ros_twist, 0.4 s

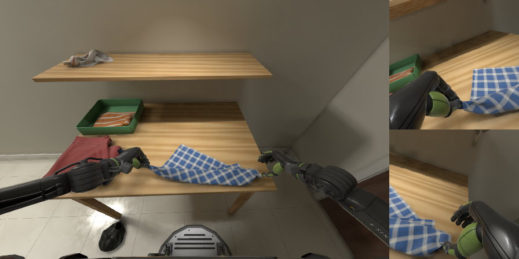R 368 -289 103, 14 36 -92, 99 -11 10, 44, tips 15 17 124, 21 76 125, 4 76 125, -13 77 121, -28 79 109. L 378 202 111, 13 -35 -93, -99 0 -14, 0, tips 15 -41 125, 17 -51 126, 4 -46 125, -13 -47 122, -27 -49 110. Base. Head 0 46. Camera 101 0 605, 70 0 -72, 0 -100 0

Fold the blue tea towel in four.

right_twist: {linear: {x: 0.025, y: 0.025, z: 0.036}, angular: {x: -0.14, y: 0.03, z: 0.25}}
right_gripper: {position: 0.044}
right_thumb: {thumb_x: 0.000, thumb_y: 0.000, thumb_z: 0.000}
right_index: {index_x: 0.000, index_y: 0.000, index_z: 0.000}
right_middle: {middle_x: 0.000, middle_y: 0.000, middle_z: 0.000}
right_ring: {ring_x: 0.000, ring_y: 0.000, ring_z: 0.000}
right_little: {little_x: 0.000, little_y: 0.000, little_z: 0.000}
left_twist: {linear: {x: 0.000, y: 0.000, z: 0.000}, angular: {x: 0.00, y: 0.00, z: 0.00}}
left_gripper: {position: 0.000}
left_thumb: {thumb_x: 0.000, thumb_y: 0.000, thumb_z: 0.000}
left_index: {index_x: 0.000, index_y: 0.000, index_z: 0.000}
left_middle: {middle_x: 0.000, middle_y: 0.000, middle_z: 0.000}
left_ring: {ring_x: 0.000, ring_y: 0.000, ring_z: 0.000}
left_little: {little_x: 0.000, little_y: 0.000, little_z: 0.000}
cmd_vel: {linear: {x: 0.000, y: 0.000}, angular: {z: 0.000}}
head: {pan: 0.00, tilt: 0.00}
